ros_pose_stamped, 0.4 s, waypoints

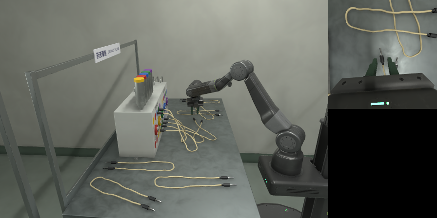R 552 -442 64, 3 -29 -96, -99 -13 1, 30. Base. Camera 547 1106 686, 14 -92 -36, -99 -13 -5
pose: {position: {x: 0.5518, y: -0.4424, z: 0.0638}, orientation: {x: 0.744, y: -0.652, z: 0.108, w: 0.098}}
gripper: {position: 0.0296}
base: {forward: 0.0000, left: 0.0000, turn_left: 0.000}

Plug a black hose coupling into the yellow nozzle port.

pose: {position: {x: 0.5532, y: -0.4365, z: 0.0174}, orientation: {x: 0.746, y: -0.594, z: 0.233, w: 0.191}}
base: {forward: -0.0001, left: 0.0000, turn_left: 0.000}
